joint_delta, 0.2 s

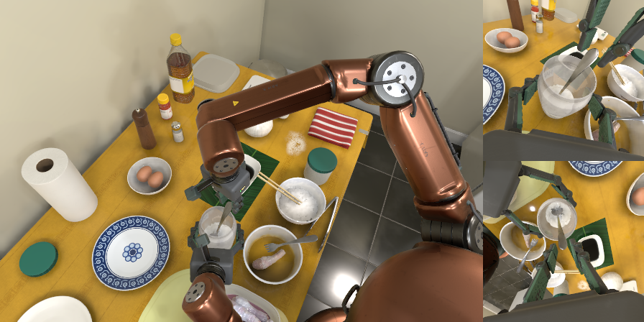R joints 145 50 -122 83 -48 82 -35, 623 -103 187, -2 -11 -99, 98 -21 0, 32. L joints 104 66 -94 129 46 -22 53, 633 -54 99, 34 -74 -57, -91 -42 1, 99. Torso joints 171. Camera 452 228 928, 23 -51 -83, -89 -46 4

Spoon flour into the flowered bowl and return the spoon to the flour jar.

R493498502504499489505498 L500500500500499499500493
